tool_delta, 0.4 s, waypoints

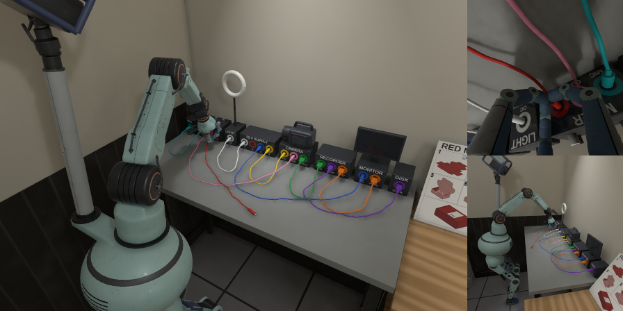R -137 750 1319, 19 93 31, 3 -32 95, 0, tips 0 -1 131, 9 7 132, -7 5 131. Base. Camera 786, -2 54 84, 100 4 0

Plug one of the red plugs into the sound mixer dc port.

R500499499501501500500t500509495i489492492m511494493 B500500500
